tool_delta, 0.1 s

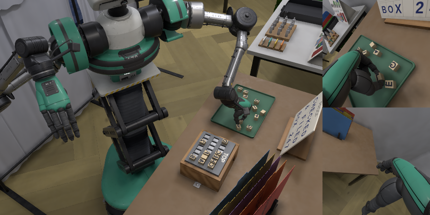R -291 589 561, 0 100 0, 48 0 -88, 96, tips 15 -12 123, 21 106 124, 4 106 125, -13 107 122, -28 104 102. L 298 927 857, 0 100 -1, -84 0 -55, 6, tips 15 -31 124, 16 -60 125, 7 -44 72, -10 -40 63, -21 -39 57. Base. Camera 954, -3 70 72, 100 5 0

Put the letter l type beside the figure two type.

R500500500t500500500i500500500m500500500r500500500 L500500488500500504494t501485496i502514496m500500498r500500498l501499497
